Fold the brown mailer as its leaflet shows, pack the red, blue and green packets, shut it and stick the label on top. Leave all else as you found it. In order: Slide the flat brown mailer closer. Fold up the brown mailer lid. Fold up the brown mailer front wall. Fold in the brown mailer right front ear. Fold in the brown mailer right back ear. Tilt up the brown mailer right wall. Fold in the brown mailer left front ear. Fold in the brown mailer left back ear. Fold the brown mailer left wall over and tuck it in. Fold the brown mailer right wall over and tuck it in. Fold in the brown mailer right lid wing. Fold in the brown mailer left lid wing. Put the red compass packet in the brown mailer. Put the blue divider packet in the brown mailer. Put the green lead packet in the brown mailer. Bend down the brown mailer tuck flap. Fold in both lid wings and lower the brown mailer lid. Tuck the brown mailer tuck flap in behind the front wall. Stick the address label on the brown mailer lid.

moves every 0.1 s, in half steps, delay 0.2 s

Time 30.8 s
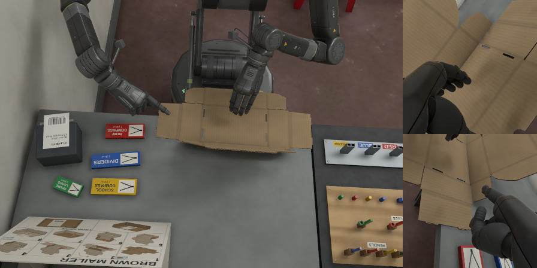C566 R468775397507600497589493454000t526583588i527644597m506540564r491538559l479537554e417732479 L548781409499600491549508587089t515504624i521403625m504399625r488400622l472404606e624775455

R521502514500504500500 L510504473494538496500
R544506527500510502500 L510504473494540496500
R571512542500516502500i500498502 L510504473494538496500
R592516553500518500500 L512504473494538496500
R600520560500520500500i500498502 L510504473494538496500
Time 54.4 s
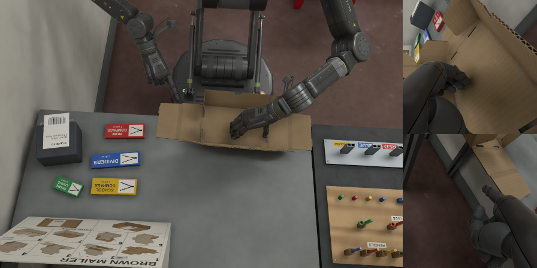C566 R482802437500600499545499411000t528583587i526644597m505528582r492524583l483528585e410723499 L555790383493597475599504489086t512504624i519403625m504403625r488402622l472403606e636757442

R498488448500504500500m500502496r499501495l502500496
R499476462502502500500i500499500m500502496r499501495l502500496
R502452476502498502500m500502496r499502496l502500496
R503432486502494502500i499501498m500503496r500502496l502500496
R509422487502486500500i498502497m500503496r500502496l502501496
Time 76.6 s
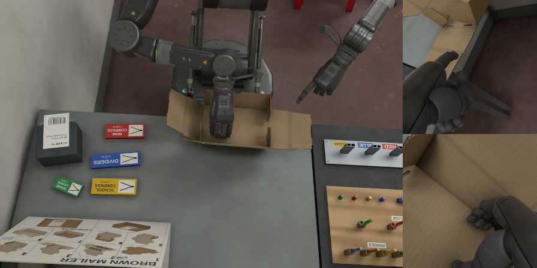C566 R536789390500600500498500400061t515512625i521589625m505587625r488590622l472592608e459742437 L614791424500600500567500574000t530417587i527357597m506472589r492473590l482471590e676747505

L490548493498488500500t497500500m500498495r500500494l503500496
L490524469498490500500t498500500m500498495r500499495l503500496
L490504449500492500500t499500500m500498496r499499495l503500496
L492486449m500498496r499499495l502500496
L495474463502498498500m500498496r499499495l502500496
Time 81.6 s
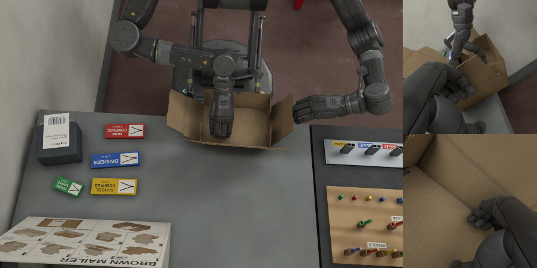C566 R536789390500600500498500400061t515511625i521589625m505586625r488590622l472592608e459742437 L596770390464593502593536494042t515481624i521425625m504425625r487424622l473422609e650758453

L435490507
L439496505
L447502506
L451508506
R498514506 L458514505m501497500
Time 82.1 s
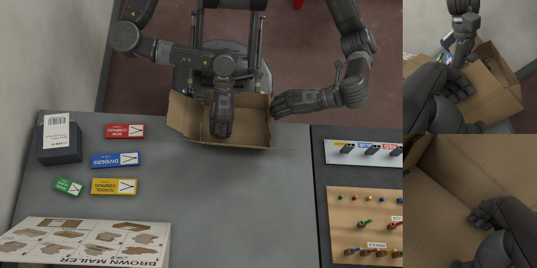C566 R536789390500600500498500400061t515511625i521589625m505586625r488590622l472592608e459742437 L577766391469595503595531494041t515481624i521425625m504426625r487424622l473422609e643759448

R498508504 L466516503498500500500
R500494502 L480512502
R500476500 L490506501i500496501
R502446498t500497500m499503500 Lm500499501
R502422500e499460484 Li501497501m500501501
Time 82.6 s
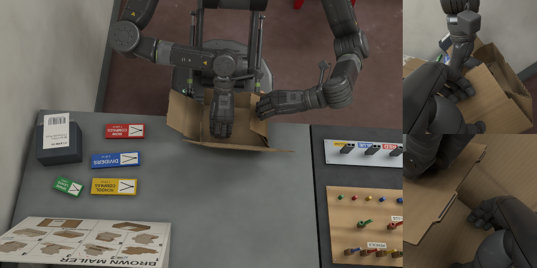C566 R536789390500600501498501400066t515507625i521589625m504587625r488590622l472592608e460742437 L568769392469595502595531494041t515481624i521427625m504424625r487424622l473422609e639762447

R500430502m500501500 Lm500501500
R498464502
hold
hold
R498498502 L498498502i500500499
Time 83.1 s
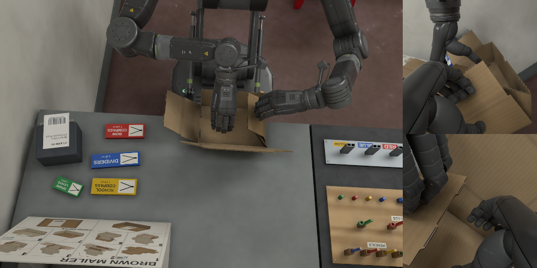C566 R536775390500600500498500400070t515504625i521589625m504590626r488590622l472592608e460736434 L567769392469595502595531494043t515481624i521423626m504424625r487424622l473422609e639762448

hold
Li500500499
L500500502
hold
Li499500501
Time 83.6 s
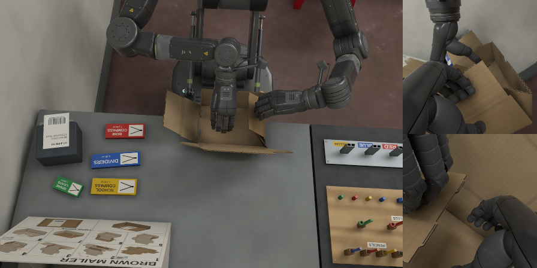C566 R536775390500600501498501400070t515504625i521589625m504590626r488590622l472592608e460736434 L567769392469595502595531494042t515481624i521424625m504424625r487424622l473422609e639762447

R500496502 L500500502
R498478500 L500502502
R498462500 L500504504
R498466500 L500504504
R500482500
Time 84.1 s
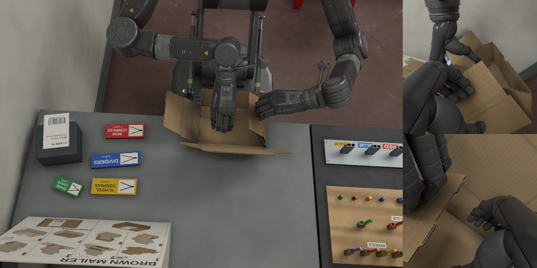C566 R536774390500600501498501400070t515504625i521589625m504590626r488590622l472592608e460735434 L567769392469595502595531494042t515481624i521424625m504424625r487424622l473422609e639762447

R500492500 L500502502i501501500
R498496502
hold
hold
R490496505498506496500t500496500i500504500m500503500r500503500l500503499
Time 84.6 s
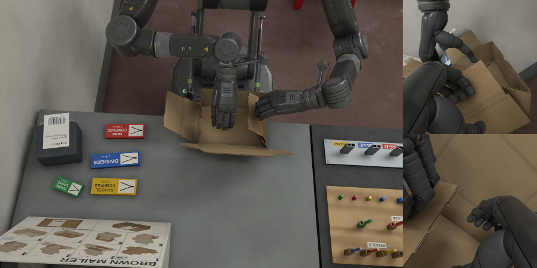C566 R536769389500600501498501400070t515504625i521589625m504590626r488590622l472592608e460733433 L568769392469595502595531494042t515481624i521425625m504424625r487424622l473422609e639762448

R479492510499516492500t500491500i500510500m500509500r500509500l500507497 Li500499500
R467486516499526488500t500486499i500512501m500514500r500513500l500511495
R456484519497532486500t500484496i500516497m500517498r500517498l501510494
R453492516497528488500t500482493i500517493m500517494r500516495l500512493
R453502510497522490500t500484492i500515492m500516492r500515492l500513490e464504521
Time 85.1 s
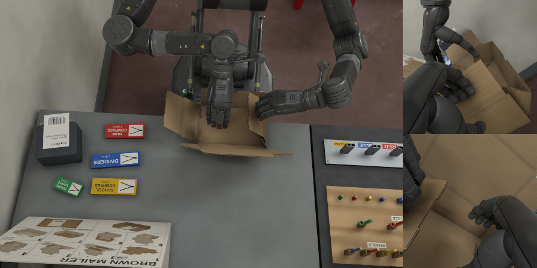C566 R532768391505600500487500401088t515495625i521598625m504598626r488599622l472598606e457734435 L568769392469595502595531494042t515481624i521425625m504424625r487424622l473422609e639762448

R462512501498512494500t500484489i500519487m500518487r500514491l498516487
R470520496t498485488i500517488m500516488r500514489l497516485
R482520497i500512490m500511491
R492516499t498494495r500508493 Li500499500
R498510502t501497497l499503496
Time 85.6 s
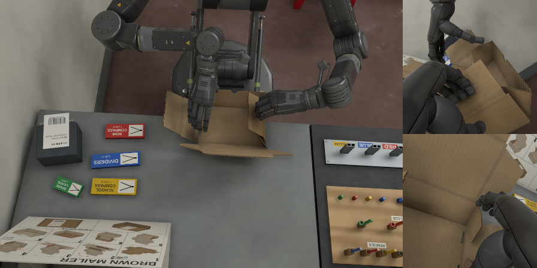C566 R522769392512599496472500404096t515470612i521624612m504625613r488623611l472617592e448736440 L568769392469595502595531494042t515481624i521425625m504424625r487424622l473422609e639762448

R500506502t502499499 Li500498501
hold
hold
hold
R500504500
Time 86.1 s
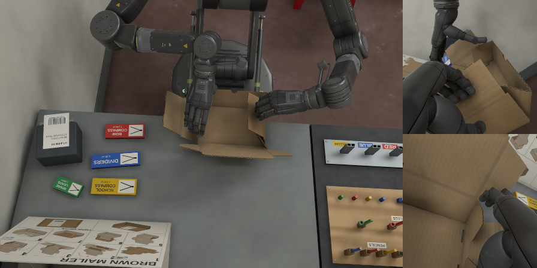C566 R521772392512599496472500404096t515464606i521630607m504630608r488630604l470623586e447737441 L568769392469595502595531494042t515481624i521424626m504424625r487424622l473422609e639762448

R502510500
R502514500500500502500 Li501499500
R502512500 Li501500499
R500514502
R500514506
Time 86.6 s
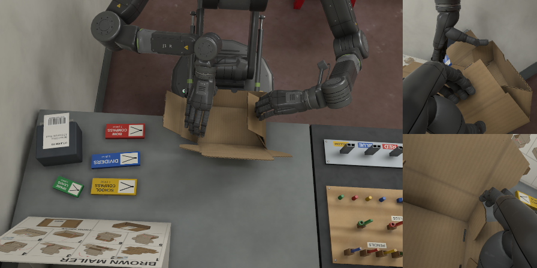C566 R521774392512599496472500404096t515464607i521630607m504630608r488630604l470623586e448738441 L568769392469595502595531494042t515481624i521424626m504424625r487424622l473422609e639762448

R501510516 Li500499500
R502508528
R503510534500500500500
R503510536498500500500m499496503 Li499499501
R503514534m499495503
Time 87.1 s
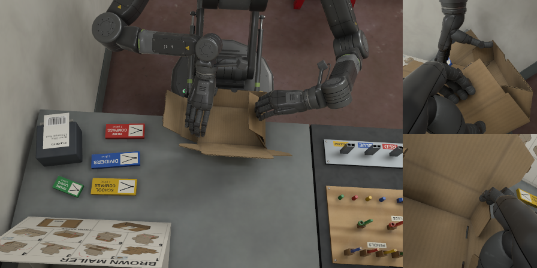C566 R522777394511599495472499404096t515464607i521630607m504634606r488630604l470623586e448740442 L568769392469595502595531494042t515481624i522425625m504424625r487424622l473422609e639762448

R504516532500500500500m499494504
R502512522m500493504e500502502
R501510516502500500500m500491505
R499508510m500489506 Li500498500
Rm499488507
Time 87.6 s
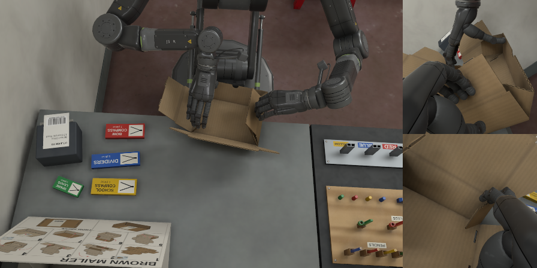C566 R523779401510599492472495404096t515464607i521630607m504636605r488630604l470623586e447742444 L568770392469595502595531494042t515481624i521426626m504424625r487424622l473422609e639762448

Rm499488507 Li500497500
Rm499487508
Rm499487508
Rm499486508
Rm499486508
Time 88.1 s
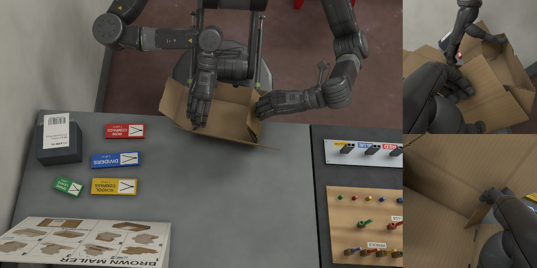C566 R523779401510599491471494404096t516464606i521630607m504634605r488630604l470623585e447742444 L568770392469595502595531494041t515481624i521426625m504424625r487424622l473422609e639762448

Rm499486508 Li500496500
hold
Rm499486507
Rm499486507
Li501496501
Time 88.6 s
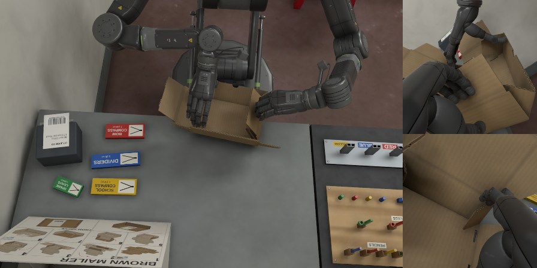C566 R523779401510599490471493404096t516464606i521630607m504632607r488630604l470624585e447742444 L568770392469595502595531494042t515481624i521425625m504424625r487424622l473422609e639762448

hold
hold
Rm498487507
hold
hold
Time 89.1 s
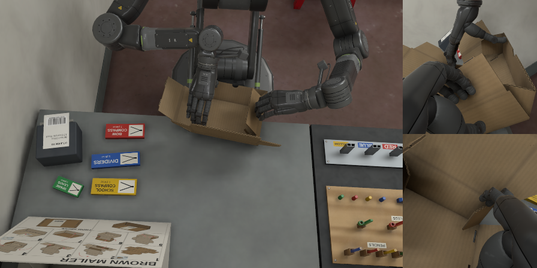C566 R523779401510599490471493404096t515464606i521630607m504630608r488630604l470624585e447742444 L568770392469595502595531494042t515481624i522425625m504424625r487424622l473422609e639762448

Li499496500
hold
hold
Rm499489506
Li500497501
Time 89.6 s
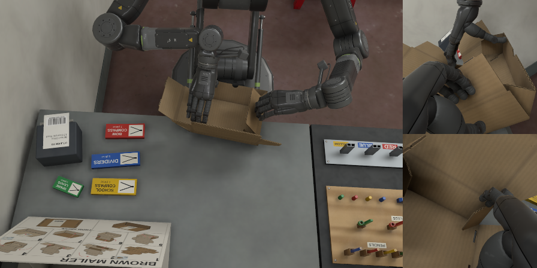C566 R523779401509599490472493404096t515464607i521630607m504629608r488630604l470624585e447742444 L568770392469595502595531494042t515481624i521424625m504424625r487424622l473422609e639762448

hold
R500510506510502497500
R502508506512506497500 L500498500500502500500
R506504504516512495500m498490506 L508494499500508500500i500497500
R508502501519516493500 L520490496500516500500
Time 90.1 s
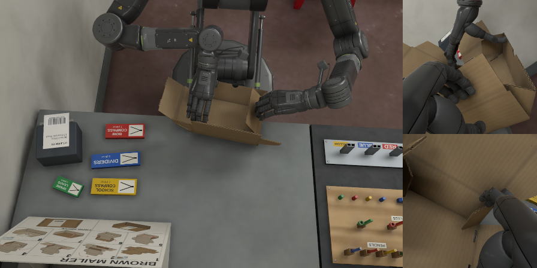C566 R523778401510599490471493404096t515464607i521630607m504629608r488630604l470624585e448742444 L568769392469595502595531494042t515481624i521425626m504424625r487424622l473422609e639762448

R508500499521516492500 L533486492500518500500
R506500500519516493500 L541488493500514500500i500499500
R504500500515512493500m499497502 L539488493500508500500i500502500
Rm500504497 L530492496m499500500
Rm501508495r500497503 L516494499
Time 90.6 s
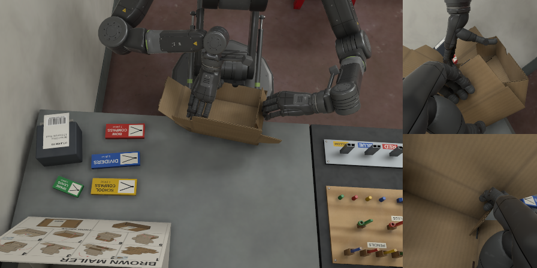C566 R525777401512599499460504409096t515464607i521630607m503621614r488633602l470624585e453743441 L574768391469595506593531483043t515481624i521422626m504425625r487424622l473422609e640759445

Rm501508495r500496504 L506496502
R500502502r500495505
Rr499494505
Rr499493505
Rr499493505
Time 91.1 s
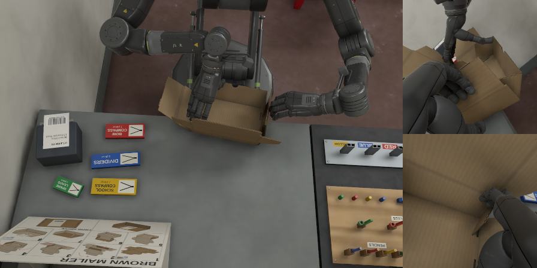C566 R525777401514599501458507410096t515464607i521630607m504630608r488634602l469624585e453743440 L579766390469595506593532482042t515481624i521424626m503425625r487424622l473422609e641757445

R500498504r499492505
R500492504504500498500r499492505
R498484504502500500500r500492505 Lm501500500
R494478506498500500500
R487476507492500501500r501499501 L500498502
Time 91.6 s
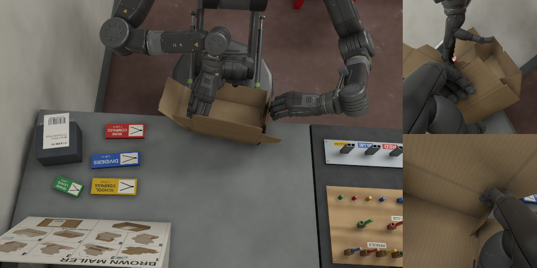C566 R525776401514599501458507410096t515464606i521630607m504630608r487632604l469624585e454742440 L579766390469595506593531482042t515481624i521424626m503425625r487424622l473422609e641757445

R481480509490500505500r500504498
R483488509492500505500r500505497
R492494505494500502500r500504497
hold
hold
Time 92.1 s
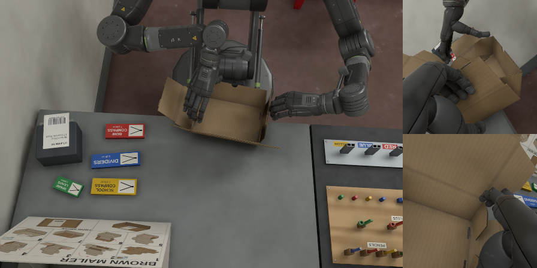C566 R522772402511599496457501410096t515464607i521630607m504630608r487629606l469624585e451741440 L579766390469595506593531482042t515481624i521424626m504425625r487424622l473422609e641757445

R498498502
hold
hold
R494504502
R490508501
R488512501
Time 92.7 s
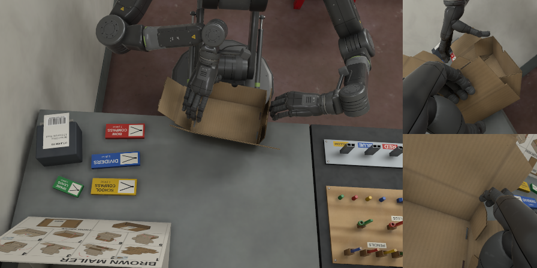C566 R522772402511599495457500410096t515464607i521630607m504630608r487631604l469624585e451741441 L579767390469595506593531482042t515481624i521424626m504425625r487424622l473422609e641757445

R488512501
R492516503
R498516506500498500500e496500506
R503514512
R505510516498500500500
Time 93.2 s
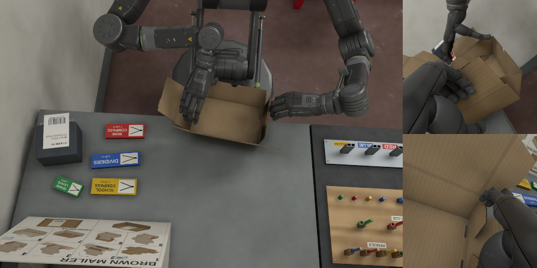C566 R519776402511599495458500409096t515464607i521630607m504630608r487631604l469624585e448742443 L579767390469595506593531482042t515481624i521424626m504425625r487424622l473422609e641757445

R506512525
R508512527500500502500m500497502
R508514529500500502500m500495503 Lm499500500
R508514529500500500500m500495504
R506514523m500494505
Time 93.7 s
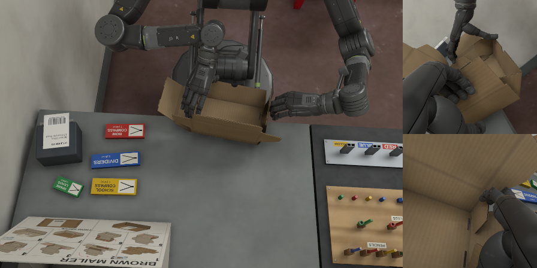C566 R521778406509599492458497409096t515464607i521630607m504634605r487631604l469624585e449743443 L579767390469595506593531482042t515481624i521424626m504425625r487424622l473422609e641757445

R505512516502500498500m500493505
Rm499493505
Rm499493505
Rm499492505
Rm499492506
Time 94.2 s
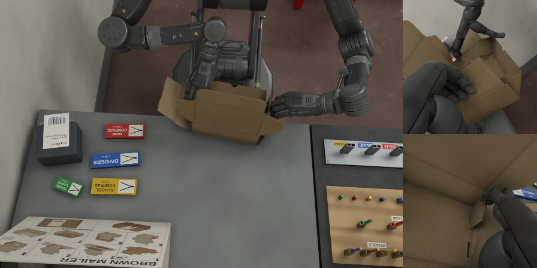C566 R522779410509599490457494410096t515464606i521630607m504633606r487631604l469624585e450746444 L579767390469595506593531482042t515481624i521424626m504425625r487424622l473422609e641757445

R500508504504498498500m499491506
R500510502500498500500
R500516502494500504500m499490506
R500522502487500507500 Lm501499500
R500526504483500509500
R498524504487500507500m500491505
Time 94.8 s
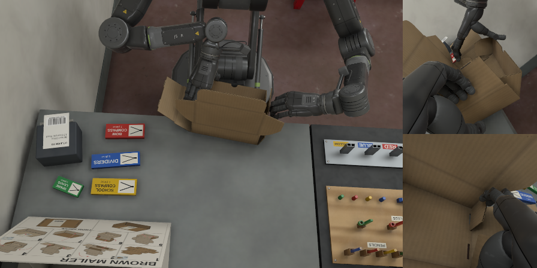C566 R522780410506598484458487410096t515464606i521630607m504632608r487631604l469624585e451746444 L579767390469595506593531482042t515481624i521424626m504425625r487424622l473422609e641757445

R498520500494500504500
Rm501492504
Rt499500500
R496514498
Rm501492504
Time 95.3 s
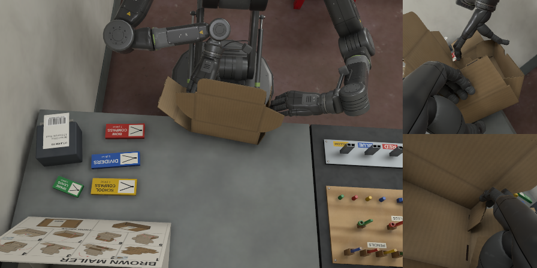C566 R522782410500596473459475412096t515464606i521630607m503630608r487631604l469624585e453748444 L579766391469595506593531482042t515481624i521424626m504424625r487424622l473422609e641757445

Rt500503503i500497503m501493505r500497503l501497504
R496512496t500509508i500492508m501491508r500492507l502492508e492494501
R494508494t500512510i500489510m501488510r500488510l502489511e492492501
R493506489t500513510i500487510m500487510r500488509l501488510e490494501
R491504487t500512508i500486509m500485510r500487508l500489508
R489504487t499511507i500486508m500485510r500487508l500492505
R489504487t499502502i500492504m500485509r500490505 Lm499500500
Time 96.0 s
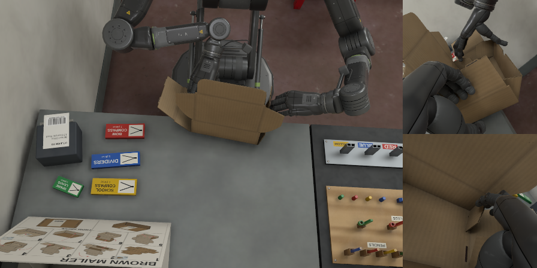C566 R522781409501596473459475412096t516468612i521619617m504627613r487620614l472611597e453747443 L579766391469595506593531482042t515481624i521424626m504424625r487424622l473422609e641757445

R489506489t498495495i500494502m500484508r500496503
R489506489t498502500i500496502m500493502r500498501l499503498
R491504491t499506502i500499500m500494500 Li500501500
R492500493t500509505i500499500m499495500r500498500
R494498494
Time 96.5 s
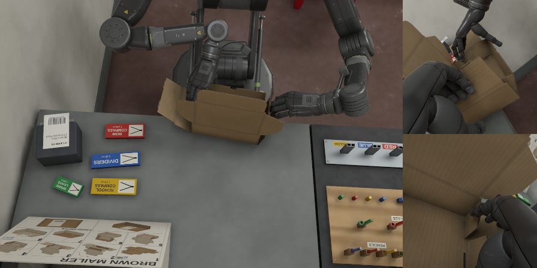C566 R520779406501596473459476412096t515469612i520602625m505619620r488607621l473600604e451745443 L579767390469595506593531482042t515481624i521424626m504425625r487424622l473422609e641757445

R494498494t500504502i500498501m500496502r500498500l499502499
Rt500504502i500498501m500495503r500498500
R498500500t500504502i500498501m500495503r500497500l500501500
Rr500498500
hold
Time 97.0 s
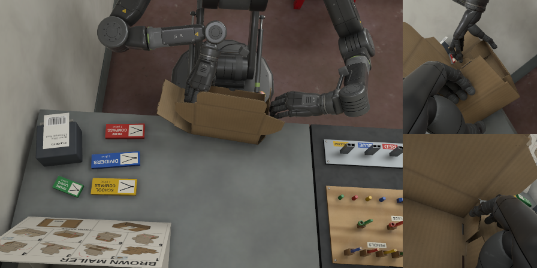C566 R519779405501597474459477412096t515478617i521601626m504615620r488604622l472601604e450744443 L579766390469595506593531482042t515481624i521425626m504425625r487424622l473422609e641757445

hold
hold
hold
hold
L494500504
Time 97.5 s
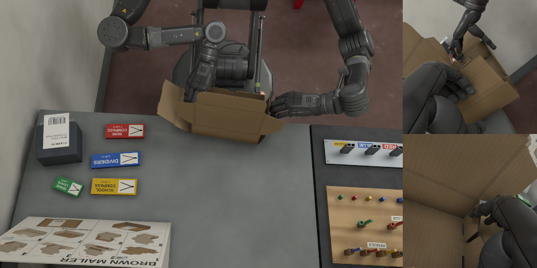C566 R519779405501597474459476412096t516480618i520600626m504615621r488603622l472601604e450744443 L579766390469595506593531482042t515481624i521425626m504425625r487424622l473422609e641757445

R498506502 L487500507500498500500
L475502516500496498500
R498508502 L462502521500494498500m501500500
L452506518500494500500
L451508514
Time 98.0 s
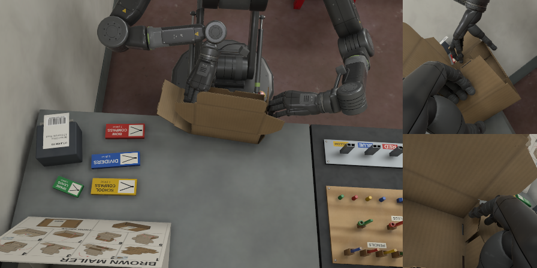C566 R519779405501596474459476412096t515480618i520600626m504615621r488603622l472601604e450744443 L576767392469595506594531483042t515481624i521425626m503425625r487424622l473422609e641758446

L453510510m500498501
L457512509i500498500m500498501
L467514508i500496500m500498501
Rt500502500i500499500m500493502 L480510504i500495500m500498501
Rt500501500 L490506503i500494500m500497501
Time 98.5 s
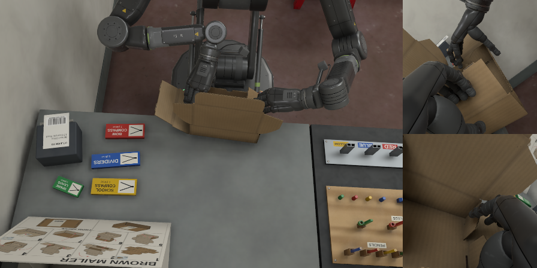C566 R519779405501596473459476412096t515481618i520600626m504617620r488603622l472601604e450744443 L565769395469595505594531486040t515481624i521428625m504426625r487424622l473422609e637762446

Ri500501500r500503500l500502499
Rt500501500
Ri500499500r500499500l499500500 Lm500496501
Rt500502501l500499501 L498502502i501498501
Rt500502501m500492502r500501500l500501499 L498508504498498498500i501499501m499496501
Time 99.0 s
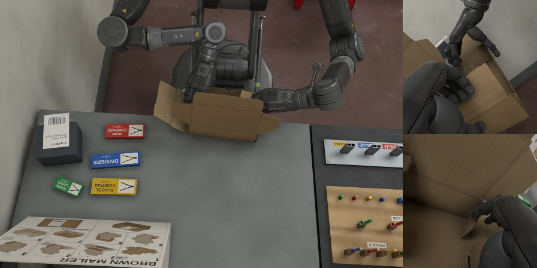C566 R519779405501596473459476412096t515482618i520600626m504617620r488605622l472603603e450744443 L562771395469595505594531486042t515481624i521424625m504426625r487424622l473422609e635762446

R498504504t500503501i500498500r500499500l500499500 L496516506498496496500
R496506504t500498499i500501500m500493502r500499500 L489524507498498494500
R494506504t500497499 L485530507499498492500i500501500
L483532507499500484500i499502500
R496506504t501500500i500501500r500503500l499506497 L483528507498500476500
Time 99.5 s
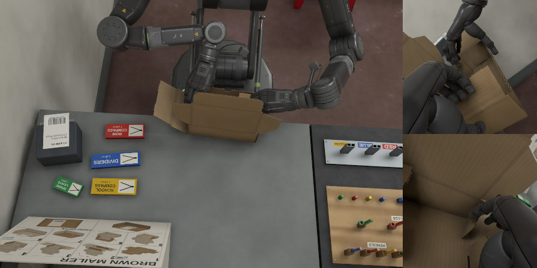C566 R518779405501596473459476412096t515485619i520597626m505617620r488603622l473599605e450744444 L561773396471596503595529487043t515481624i522422626m504425625r487424622l473422609e635763447

Rt500502501m499493502 L486522505496502468500
Rt500503501i500499500 L490516503496500472500i500501499m501501500
Rt500504501 L496508502497500484500
Ri500497501r500497500l500498501 Lm501502499
Rt500499500i501500500 Lm500503499
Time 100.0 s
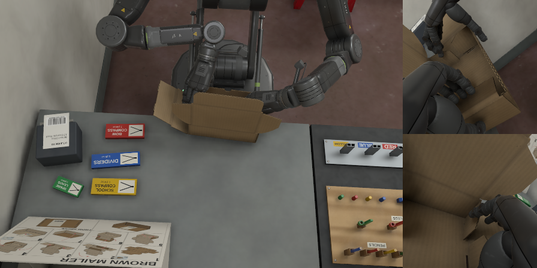C566 R518779405501596473459476412096t515483619i520600626m505617620r488605622l472603603e449744444 L558779397489599502598512487044t515481624i521424626m503422626r487424622l473422609e632762444

R500498502500500500500t500499500r500498500 L500498502
Ri500499500
Rt500502501i500502500m500494502r500503500l500502499 Lm500503500
Rt500503501i500502500r499500500l501500500
Rr500499500 Li500501501m500503500
